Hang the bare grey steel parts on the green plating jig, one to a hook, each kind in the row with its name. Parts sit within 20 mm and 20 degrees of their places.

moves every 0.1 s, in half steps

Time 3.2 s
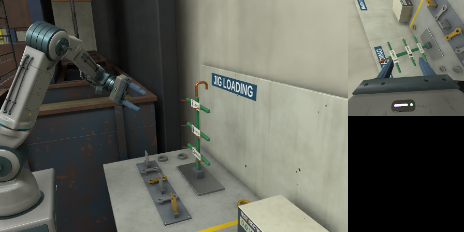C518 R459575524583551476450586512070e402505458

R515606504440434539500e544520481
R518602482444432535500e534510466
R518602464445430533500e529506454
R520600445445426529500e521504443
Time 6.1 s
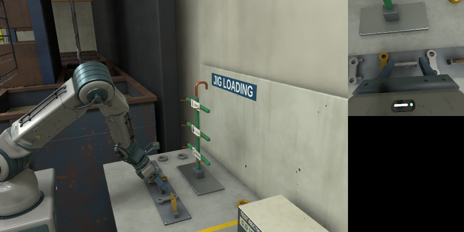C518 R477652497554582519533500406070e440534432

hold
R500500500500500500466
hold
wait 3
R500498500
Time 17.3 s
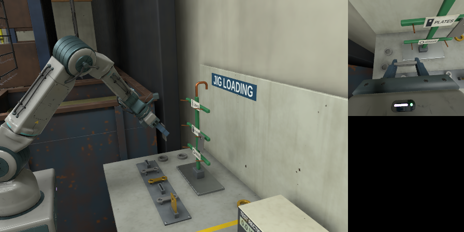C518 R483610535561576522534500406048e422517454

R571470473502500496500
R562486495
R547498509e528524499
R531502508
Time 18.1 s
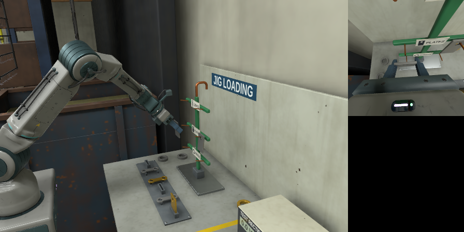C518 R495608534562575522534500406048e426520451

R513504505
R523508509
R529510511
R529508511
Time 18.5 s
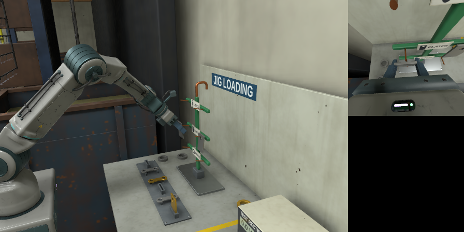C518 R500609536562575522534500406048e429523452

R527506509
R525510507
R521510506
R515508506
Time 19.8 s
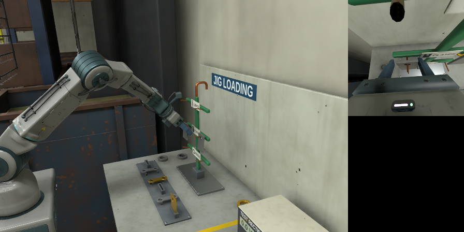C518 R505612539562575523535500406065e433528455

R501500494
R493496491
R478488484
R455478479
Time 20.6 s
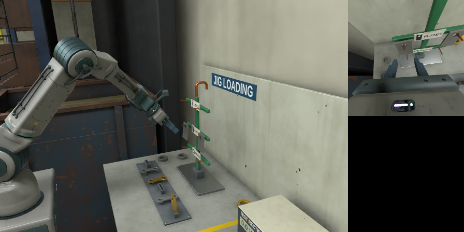C518 R489607532562575522524509403046e423517450

R441524497551566524500
R450528500556574528500
R454532501556578528500
R454530499556578528500
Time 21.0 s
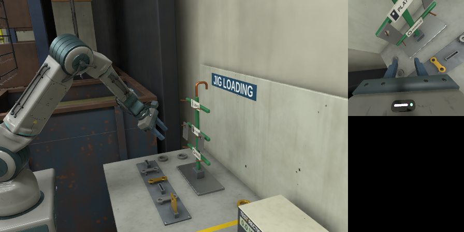C518 R479612532559578521478541411046e421515452

R454530499556578528500
R454528499555580526500e503504506
R452530502553580526500
R454530501551580526500
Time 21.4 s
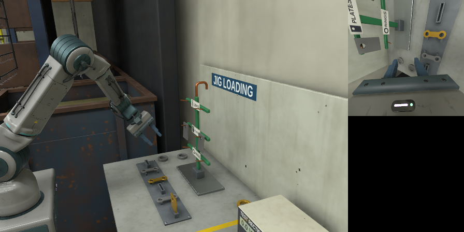C518 R468619532555581520425558468046e421516453

R454528501551582526500
R452530500549582524500
R452530502549582524500
R456534501547584525500e512512513
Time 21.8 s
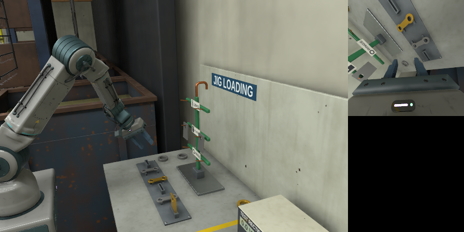C518 R458625532551584518417542535046e420516456

R462540500547586525500e520520514
R474554503543580523500e530532519
R493570505539572520500e543546525
R507572505530558515500e545552523
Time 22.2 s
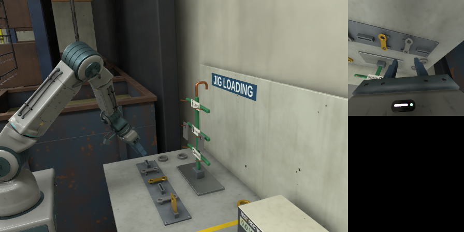C518 R453636533546587517448512585046e427523460

R510560503521540510500
R506536501513524507500
R504514500
R502502500
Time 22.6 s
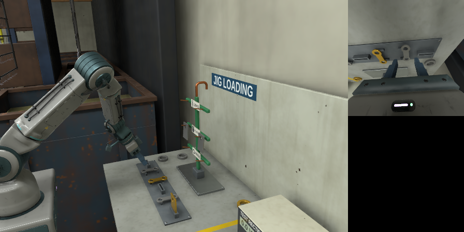C518 R454645533545588516466500594046e432530463

hold
hold
R506516503500500500492
R515532506
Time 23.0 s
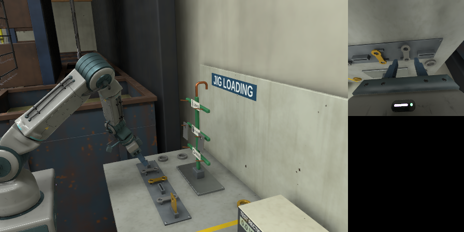C518 R455647534545588516466500594038e433531463

R521544510
R521544510
R517538506
R515530504
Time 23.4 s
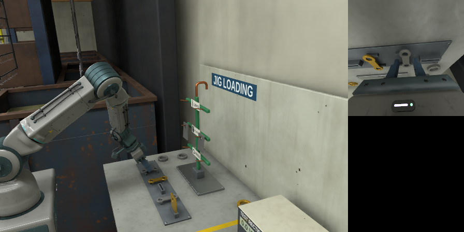C518 R459656535545588516466500594038e437538466

R510520503
R506514503
hold
hold
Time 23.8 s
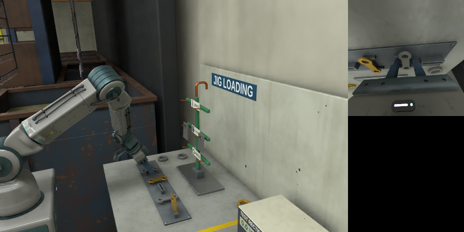C518 R460658536545588516466500594038e439541467

hold
R500500498500500500471
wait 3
R500498500
hold
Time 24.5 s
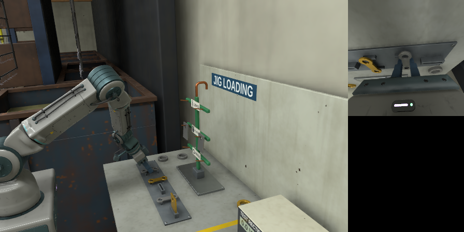C518 R460658536545588516466500594019e439541467

R500488500
R500474500
R500454500498496498500
R502438500496490496500e478458482
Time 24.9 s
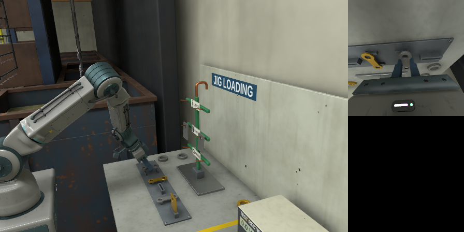C518 R460653536545588516465501594019e436537466

R506424499487474489500e469448477
R510410497474450481500e455438477
R514400496463430474500e445432476
R518398496456422471500e445434474
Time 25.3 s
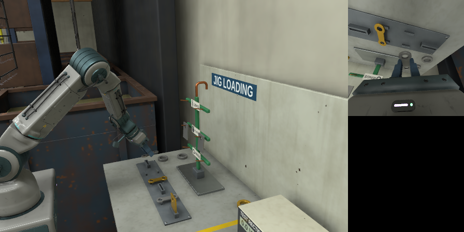C518 R462635536550585518438521576019e428524461

R523408493454422471500
R525418493452422469500
R528426495450422468500
R529432493448424466500
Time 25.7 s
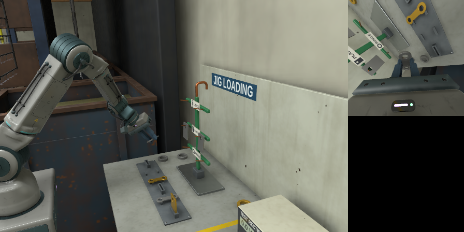C518 R467617534558579521419555520019e418514456

R531434492446428466500
R531434492444428466500e470476481
R531434492444430466500e471478479
R531434492441432465500e470480481
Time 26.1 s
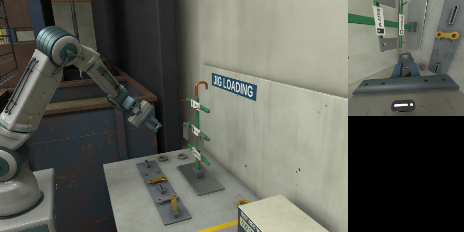C518 R474603533565572523441568456019e411509452

R529434493439434465500
R529434493437436463500
R531432492437436463500
R531432492435438463500
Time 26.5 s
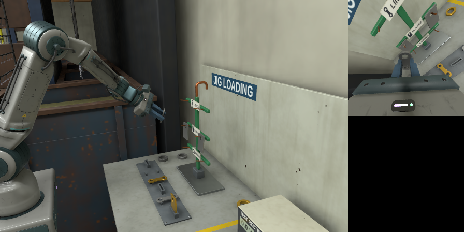C518 R480590531572565526489547412019e404505450

R536442496437446465500
R545460503446454468500
R550480510459464475500
R546494513472476483500
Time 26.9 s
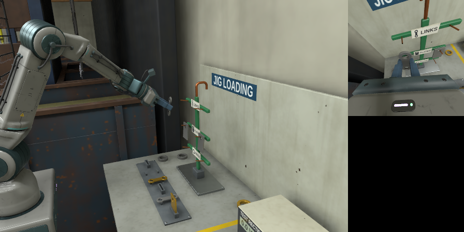C518 R489581532577558528528509404019e403504449

R529500511483488490500
R513500505
R502500502
hold
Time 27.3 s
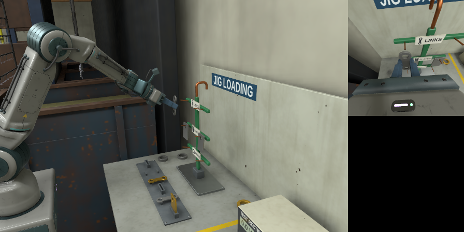C518 R493581533578557528534500406019e406506451

hold
R512504503500498502500
R525506507
R533508508
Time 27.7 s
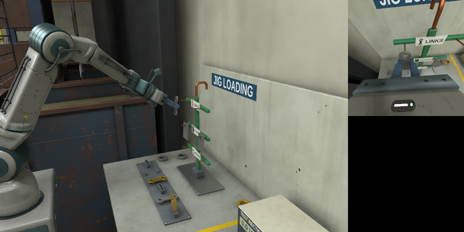C518 R496581534577557528534500406019e409507451

R533508510e533520504
R529508511
R527510509
R521510508500500500500
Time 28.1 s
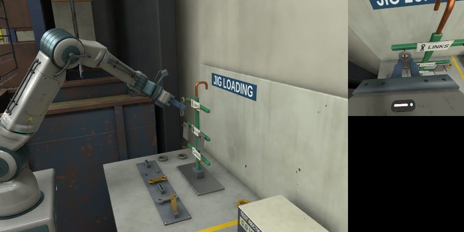C518 R502584536577557528534500406019e415511452

R515508504
R508504501
R502502502
hold
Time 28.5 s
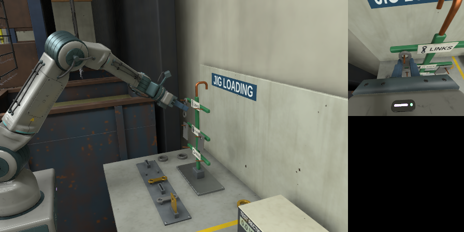C518 R504585537577557528534500406019e417513453

hold
R500500498500500500519
hold
hold
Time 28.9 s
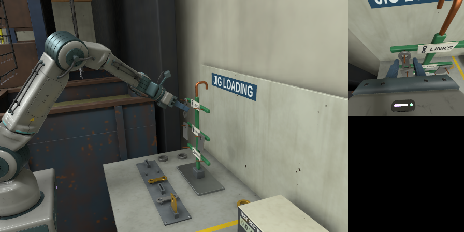C518 R504585537577557528534500406038e417513453

hold
hold
R498500500
R496498498
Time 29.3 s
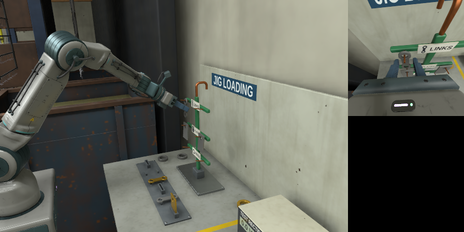C518 R504585537577557528534500406038e417513453

R483492496
R469484490
R450476482
R438474473502502502508
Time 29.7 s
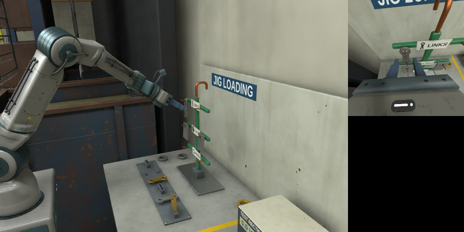C518 R498582535577557528534500406038e411509451

R437494461517514510500
R444518450535528520500
R463542442550544530500
R479552438559554535500e491494475
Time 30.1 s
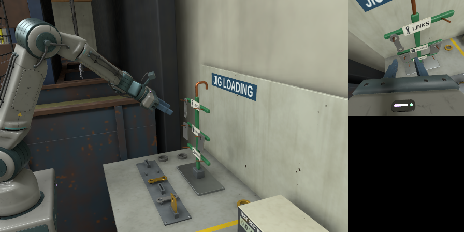C518 R487584525575561527515524404046e400503447

R489558437563558537500
R489558439563560537500
R487558439561564537500
R487558439559566535500
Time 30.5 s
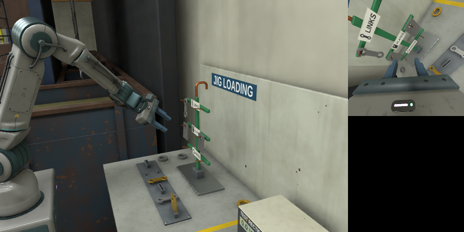C518 R484596512568569525465561429046e401502442

R489558437557566536500
R489556437557568536500e517506472
R487556437554570534500e520508467
R487558437552572532500
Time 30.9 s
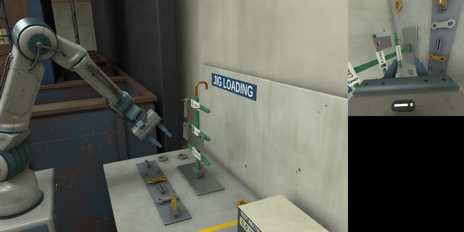C518 R482608499561576522425565483046e404504437

R487558439550572532500
R487558439550574532500
R489556437548576531500
R489556439544578531500e533524452
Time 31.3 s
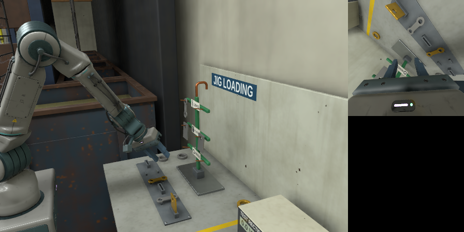C518 R479620486554582520421541546046e409507429

R487562443542576529500
R488570451537572526500
R492578469531560521500
R496580486522546516500
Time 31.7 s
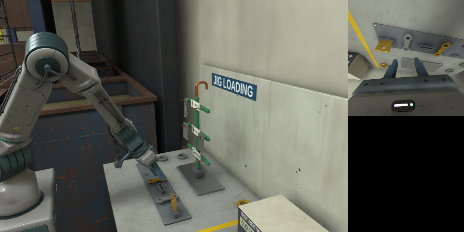C518 R477635476546587517451509587046e419516418

R498566496513532511500
R500546498509520507500
R498522500
hold
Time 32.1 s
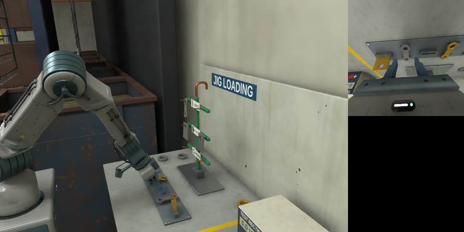C518 R477645475544588516465500594046e428525414

R500500500500500500500
hold
R502502500500500500492
R506516501
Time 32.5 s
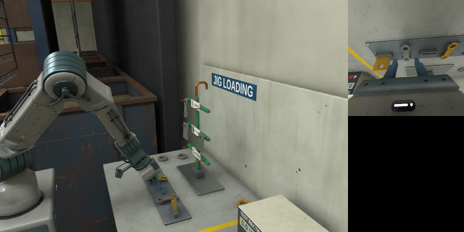C518 R477645475544588516465500594045e429525414

R513530505500502500500
R519542508
R521544508e538550496
R519538506e532544494
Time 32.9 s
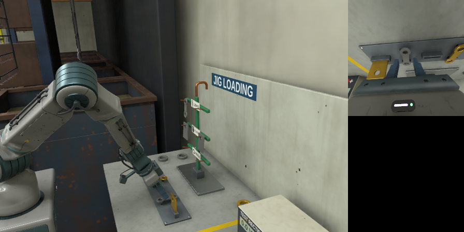C518 R480653477544589516466500594038e435534413

R515528504e522530497
R511520505e516522500
R504514504
hold
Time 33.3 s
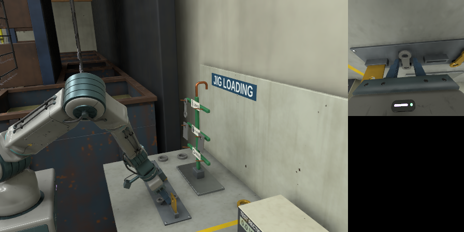C518 R482658478544589516466500594038e439539413

R502500500
hold
R500500500
R500500500500500500471
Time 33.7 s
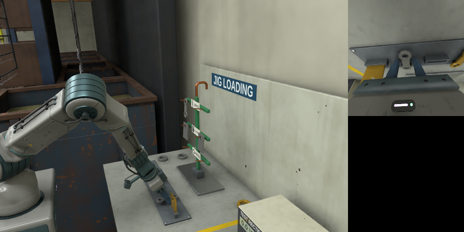C518 R483658478544588516466500594038e439539413

hold
R500500500
hold
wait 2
R500496500
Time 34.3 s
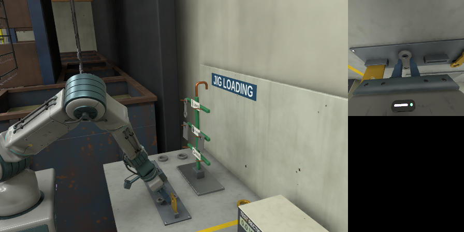C518 R483658478544588516466500594019e439539413

R500482500
R500464500
R500446500496494498500
R502432502491482495500
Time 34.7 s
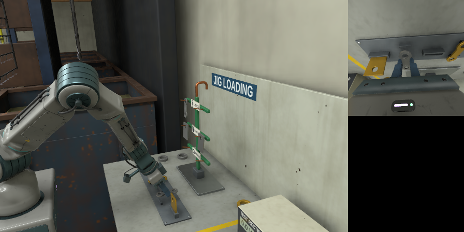C518 R483650478544588515463502593019e435532415

R505416505480458486500
R507404509469436477500e426416539
R510400513460424472500
R514404514458422469500
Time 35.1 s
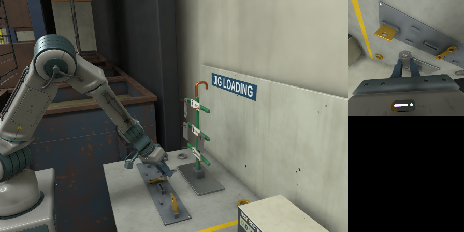C518 R485630480551584518429530564019e420515423

R516412516456422469500
R518422518452422467500
R521428522450424468500
R521434522448426466500
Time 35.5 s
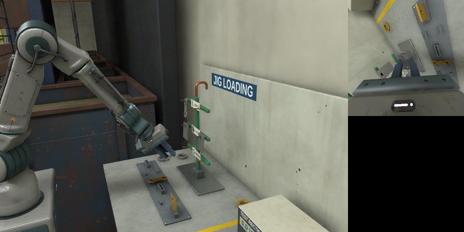C518 R488614484560577521420560504019e406505433

R519434522446428466500
R518434520446428466500
R519432522443430464500
R521434522441434463500
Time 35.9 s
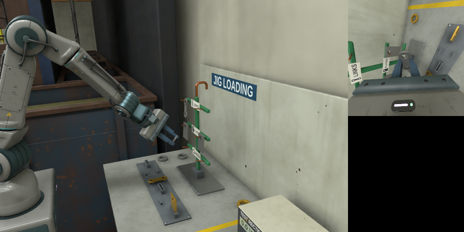C518 R492600488567570524452566442019e397501439

R521434522439436463500
R519434522437438463500
R519432522437440461500
R521436522437442463500
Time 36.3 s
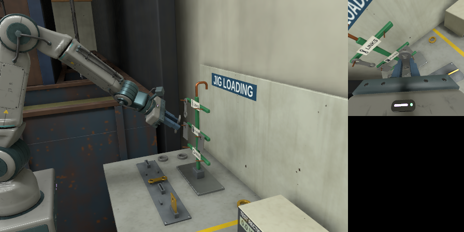C518 R496586493574561527502537407019e390498444

R533450520442450467500
R541470523450460472500
R545488519465472478500e533512504
R540496515478482486500e534512500
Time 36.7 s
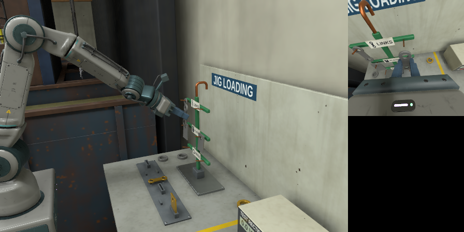C518 R505581497578556528532503405019e392499447

R523498505489492493500
R506500503
hold
R500500500
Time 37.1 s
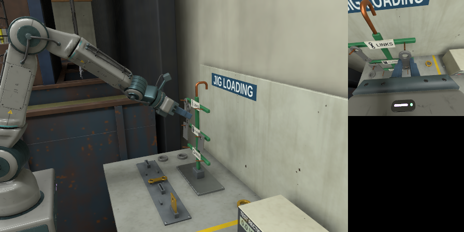C518 R506581498578555528534500406019e395500447

hold
R502500502
R511502505498498502500
R523506509
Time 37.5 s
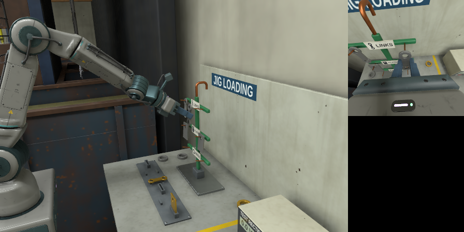C518 R508581499578556528535500406019e396501448

R530508513500500502500
R531508510
R529508511
R525508509
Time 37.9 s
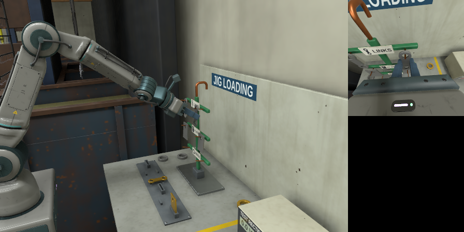C518 R514583501577557528534500406019e401503451

R519510508
R515508504
R508506501
hold
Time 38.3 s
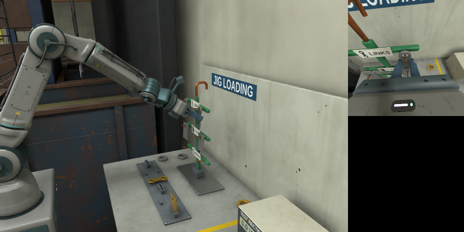C518 R517585502577557528534500406019e404505452

hold
hold
R500500500500500500519
hold
hold
